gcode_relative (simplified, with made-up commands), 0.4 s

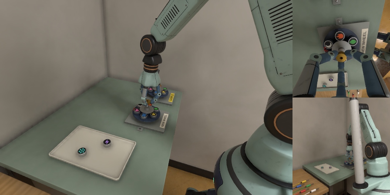R 414 -92 99, 1 0 -100, -91 43 0, 21, tips 0 -18 146, 16 9 146, -17 9 146. Base. Camera 171 424 456, 38 -77 -51, -88 -47 7

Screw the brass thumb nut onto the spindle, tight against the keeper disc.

G91 G1 X0.1 Y0.2 Z-8.5 A0.0 B0.0 C0.0 S7.0
